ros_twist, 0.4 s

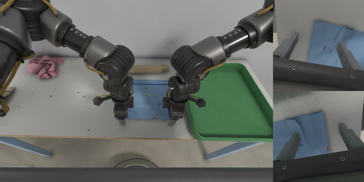R 376 -146 34, 1 0 -100, -100 2 -1, 84. L 377 56 35, 0 0 -100, 100 -2 0, 84. Base. Head 0 55. Camera 122 0 568, 57 0 -82, 0 -100 0

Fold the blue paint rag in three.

right_twist: {linear: {x: 0.000, y: 0.000, z: 0.012}, angular: {x: 0.00, y: 0.00, z: 0.00}}
right_gripper: {position: 0.084}
left_twist: {linear: {x: 0.001, y: 0.001, z: 0.009}, angular: {x: 0.00, y: 0.00, z: 0.00}}
left_gripper: {position: 0.084}
cmd_vel: {linear: {x: 0.000, y: 0.000}, angular: {z: 0.000}}
head: {pan: 0.00, tilt: 0.00}
